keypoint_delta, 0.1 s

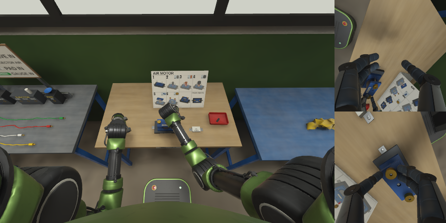R 35 824 433, 0 100 -1, -47 -1 -88, 31, tips 0 -25 145, 12 24 146, -12 24 146. L -261 745 367, -3 95 30, -42 -29 86, 49, tips 0 34 146, 12 -33 146, -12 -33 147. Base. Head 0 58. Camera 927, 0 85 53, 100 0 0

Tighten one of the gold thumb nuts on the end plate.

R500500500474499513525500492t500500500i500500500m500500500 L500500500498499504501502497t500500500i500500500m500500500 B500500500
